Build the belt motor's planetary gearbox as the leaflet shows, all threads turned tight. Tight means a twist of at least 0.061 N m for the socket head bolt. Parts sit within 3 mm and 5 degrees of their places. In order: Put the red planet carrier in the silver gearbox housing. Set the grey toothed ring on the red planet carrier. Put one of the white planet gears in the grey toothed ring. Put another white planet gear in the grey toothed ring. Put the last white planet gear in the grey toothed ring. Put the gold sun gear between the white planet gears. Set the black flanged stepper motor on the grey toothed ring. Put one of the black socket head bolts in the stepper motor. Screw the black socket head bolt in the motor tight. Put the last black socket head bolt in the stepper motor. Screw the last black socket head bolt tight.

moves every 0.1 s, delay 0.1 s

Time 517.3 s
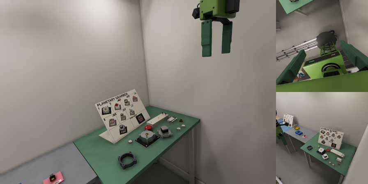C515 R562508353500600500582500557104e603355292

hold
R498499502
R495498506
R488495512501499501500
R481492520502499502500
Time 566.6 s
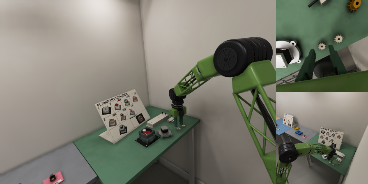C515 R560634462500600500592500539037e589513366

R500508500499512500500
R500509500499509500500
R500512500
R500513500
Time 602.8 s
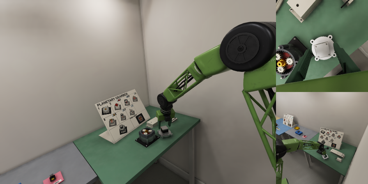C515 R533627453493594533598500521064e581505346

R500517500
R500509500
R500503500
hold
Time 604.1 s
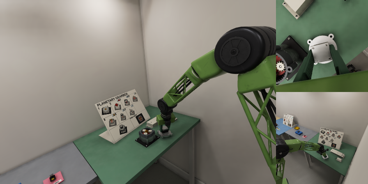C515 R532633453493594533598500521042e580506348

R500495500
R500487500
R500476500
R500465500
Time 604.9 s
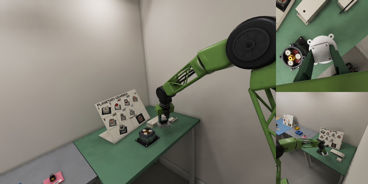C515 R530612452492594533597500524041e583503340

R470492492501484500500
R465497490500482500500
R463499489500482500500
R462500489500482501500
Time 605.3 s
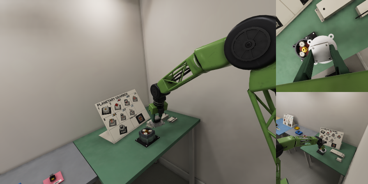C515 R515611448485594530588499547041e580503339

R466499489500483501500
R471500491500484500500
R478502493500488500500
R485506496500494501500
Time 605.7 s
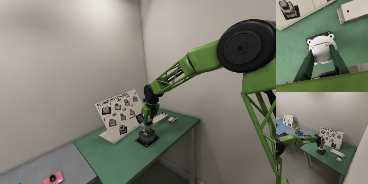C515 R504611445479594526576499564041e576504340

R492506498
R497502499
hold
hold
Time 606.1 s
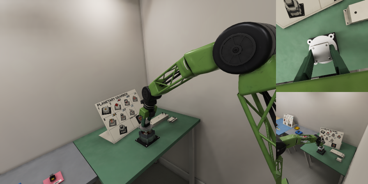C515 R500613444477594526574500567041e574505341

hold
R500502499499500500500
R500505498498499500500
R500504499
hold
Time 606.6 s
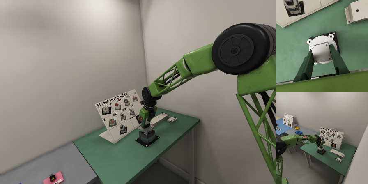C515 R500615444477594524574501567041e574506342

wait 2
R500500500
R500502500
R500503500
R500503500
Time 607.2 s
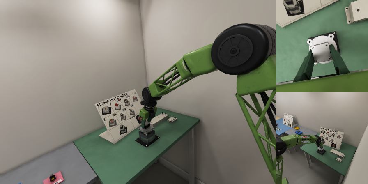C515 R500616444477594524574501567041e574506343

R501504500
R501504500
R501504500
R500504500
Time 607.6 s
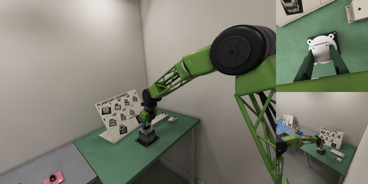C515 R501618444477594524574501567041e573506343

R500504500
R500504499
R500502499
hold
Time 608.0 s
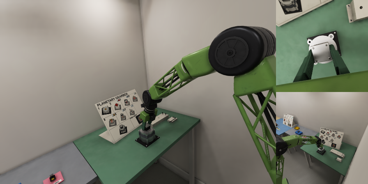C515 R500620444477594524574501567041e573506344

R500501500
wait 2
R500501500500501500510
R500499500500501500509
hold
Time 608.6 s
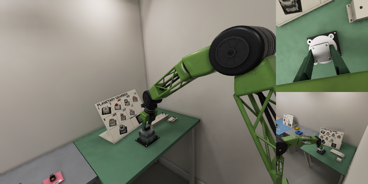C515 R500620444476594524574501567046e573506344

R500497500
R500493500
R500486500
R500480500
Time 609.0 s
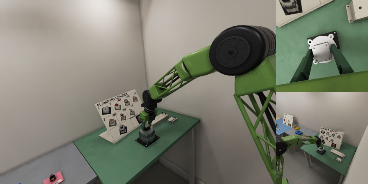C515 R500617444477594524575501567051e573506343

R500476500
R500478500
R500484500
R500492500
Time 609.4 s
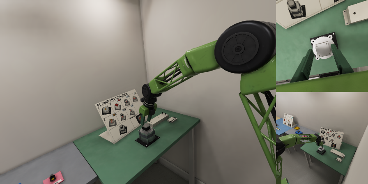C515 R501609444477594524575501567051e575504340

hold
R500500500
hold
R501500501499499499471
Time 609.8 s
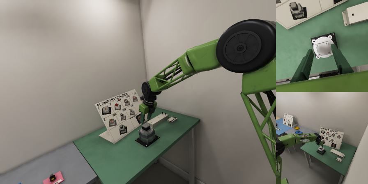C515 R500607444477594524575501567051e576504340

R505500508
R510501517499500499500
R518501528497501497500
R524501537496500496500
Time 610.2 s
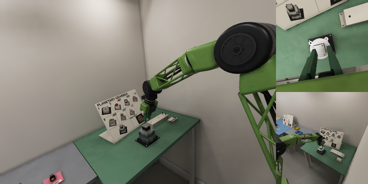C515 R505607450479595522574501567022e575506345

R528501543496500496500
R530500544496500496500
R530502545496500495500
R530503545496500495500
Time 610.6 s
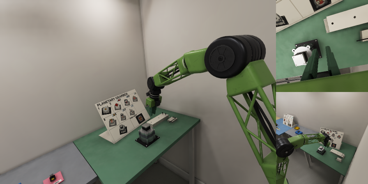C515 R516607467484597516574501567022e576511356

R529508545496500495500
R528514544496500496500
R527519543496501496500
R527522542496501496500
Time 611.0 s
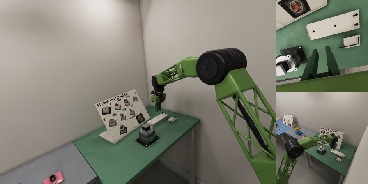C515 R530612488491599509574501567022e576522378

R527524541496500496500
R527524541497500495500
R526522539497500496500
R524520535497500496500
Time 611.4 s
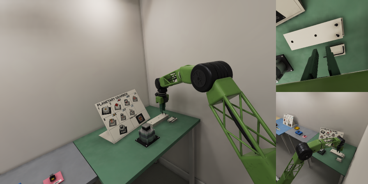C515 R540621503497600504575500567022e577532391

R518515527498500497500
R511510518498500498500
R506504509
hold
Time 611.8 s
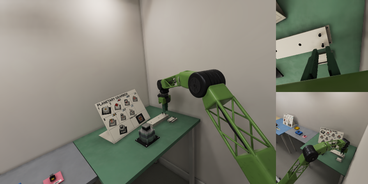C515 R547627513500600499574500567022e578542403

hold
hold
R499508500
R499514500
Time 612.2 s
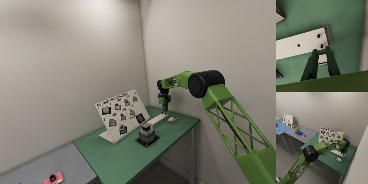C515 R547627513500600500574500567022e578543404

R499517500
R500514500
R500509501
R500504500
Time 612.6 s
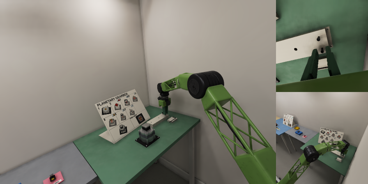C515 R547634514500600500574500567022e578544406

hold
hold
R500500500500500500478
hold
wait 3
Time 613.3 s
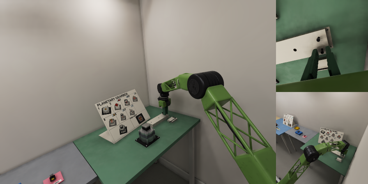C515 R547634514500600500574500567022e578544405

hold
hold
hold
R500498500
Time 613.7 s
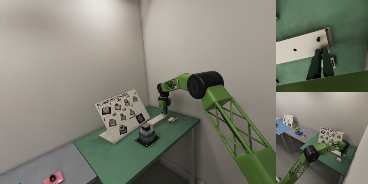C515 R547634514500600500574500567007e578544405

R500491500
R500481500
R500470500
R499462497500499500500
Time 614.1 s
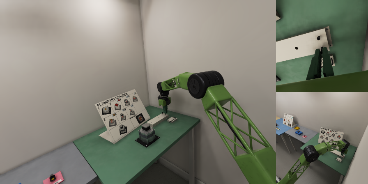C515 R547630513500600500574500567007e578544405

R494463487500496500500
R488469474500492500500
R482479463500488500500
R479487455500486500500
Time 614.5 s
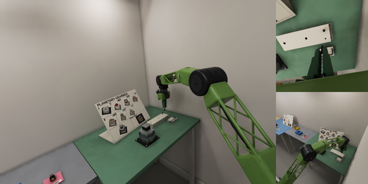C515 R544615508500600500570500571007e578538398

R477491451500485500500
R477491451500484500500
R477491452499484500500
R477491452499485500500
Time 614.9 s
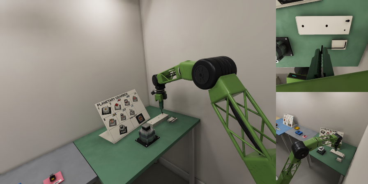C515 R535611488500600501553499585007e575525382

R477491451499485500500
R478491451500485500500
R478492452500485500500
R477491451499484500500
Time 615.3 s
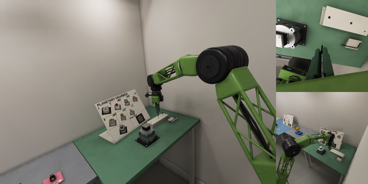C515 R524607465500600501530499595007e573514362

R477492453499484500500
R479496457499486500500
R485506468500490500500
R491517480500494500500
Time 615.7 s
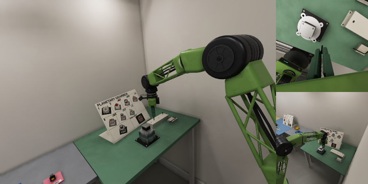C515 R514604446500600500508500600007e572509350

R496522491
R499519497
R500511500
hold
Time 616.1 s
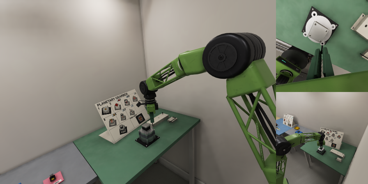C515 R513612442500600500505500600007e571509350

hold
hold
R502504500
R503507500
R502505500
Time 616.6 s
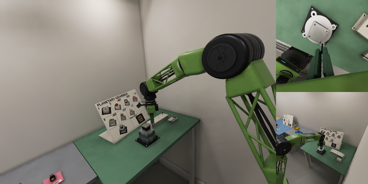C515 R513613442500600500505500600007e571509351

hold
R500500500
hold
hold
R500502500
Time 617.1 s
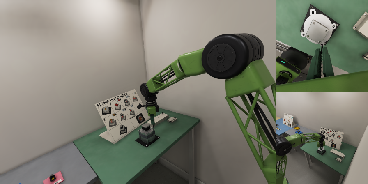C515 R513615442500600500505500600007e571510351

R500505500
R500506500
R500505500
R500505500
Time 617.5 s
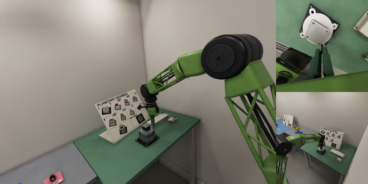C515 R513617442500600500505500600007e570510351

R500505500
R500505500
R500505500
R500506500
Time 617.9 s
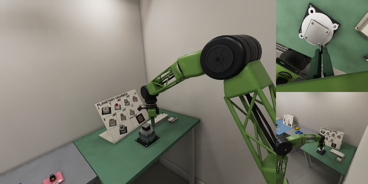C515 R513619442500600500505500600007e570510352

R500506500
R500505500
R500505500
R500505500
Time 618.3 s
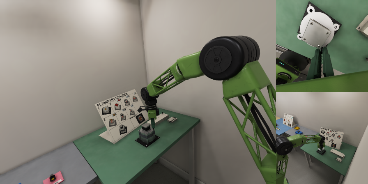C515 R513621442500600500505500600007e570511353

R500505500
R500505500
R500506500
R500506500
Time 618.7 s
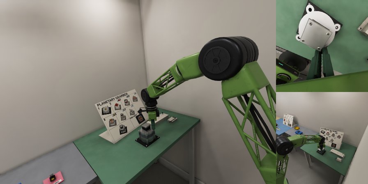C515 R513623442500600500505500600007e569511353

R500505500
hold
R500501499
hold
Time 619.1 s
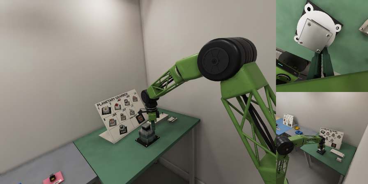C515 R513625442500600500505500600007e569511354

hold
R500500500
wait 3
R500500500500500500510
R500500500500500500507
hold
